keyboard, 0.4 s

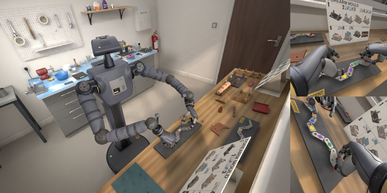R 87 787 572, 0 100 0, 97 0 -24, 1, tips 17 34 107, 19 56 109, 6 45 65, -10 42 58, -22 41 53. L 219 734 684, -56 70 -45, -63 1 78, 29, tips 15 -16 124, 15 -77 126, 6 -43 74, -10 -40 66, -21 -39 59. Base. Camera 824, -5 56 82, 100 9 0

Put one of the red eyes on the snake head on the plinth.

R> f6 x1
